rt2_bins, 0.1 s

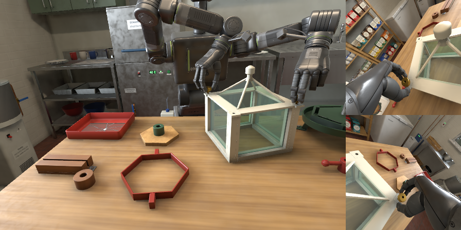R 439 -34 191, 0 0 -100, 38 -92 0, 27, tips 16 26 124, 24 68 125, 5 68 124, -10 43 56, -22 42 51. L 613 197 190, 0 0 -100, -76 65 0, 28, tips 15 -26 124, 24 -70 126, 6 -69 125, -10 -43 56, -22 -41 51. Base. Camera 1163 -196 399, -92 3 -39, 6 100 -7

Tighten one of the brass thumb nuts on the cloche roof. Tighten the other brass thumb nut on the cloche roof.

0 129 128 128 128 128 166 184 128 128 128 128 128 128 128 128 128 128 128 128 128 128 128 128 128 127 128 128 159 176 128 128 128 128 128 128 128 128 128 128 129 130 128 128 130 128 128 128
